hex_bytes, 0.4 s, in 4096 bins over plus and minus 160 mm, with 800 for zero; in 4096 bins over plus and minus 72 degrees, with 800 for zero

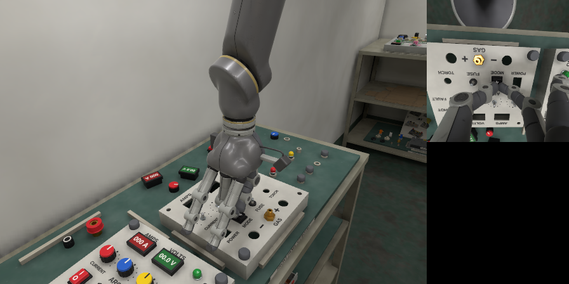R 30 413 475, -3 100 -3, -65 -4 -76, 0, tips 0 -10 175, 30 115 165, 0 10 178, -30 118 163. Base. Camera 501, -2 48 88, 100 5 0

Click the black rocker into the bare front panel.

8037F9848800800800FFF80082A7E38007998538007B87D7800781856800800800
